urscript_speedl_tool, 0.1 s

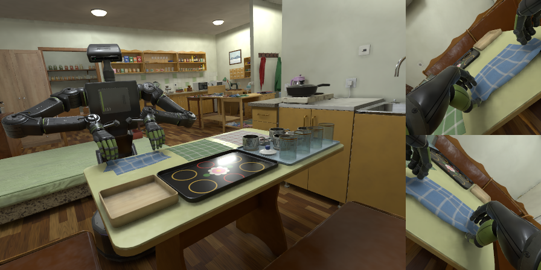R -425 290 906, 23 94 -27, 63 -35 -69, 32, tips 15 23 124, 21 70 125, 4 71 125, -12 71 122, -27 73 110. L -264 290 1018, 14 94 -31, -40 34 85, 31, tips 15 -24 124, 21 -70 125, 4 -70 125, -12 -71 122, -28 -73 109. Base. Camera 328, -2 23 97, 100 7 0

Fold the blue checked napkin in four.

speedl(in_tool([-0.007, 0.005, -0.072, 0.18, 0.00, -0.01]), a=5) # right
rq_move(152) # right
set_thumb([0.000, -0.017, -0.001]) # right
set_index([-0.003, 0.024, -0.002]) # right
set_middle([0.000, 0.021, 0.000]) # right
set_ring([0.000, 0.022, 0.000]) # right
set_little([-0.001, 0.024, 0.000]) # right
speedl(in_tool([-0.009, -0.004, -0.066, -0.11, -0.04, 0.01]), a=5) # left
rq_move(150) # left
set_thumb([0.000, 0.022, 0.000]) # left
set_index([0.001, -0.032, 0.000]) # left
set_middle([-0.002, -0.030, 0.000]) # left
set_ring([0.000, -0.029, 0.000]) # left
set_little([-0.003, -0.030, 0.000]) # left
set_base([0.000, 0.000, 0.00])
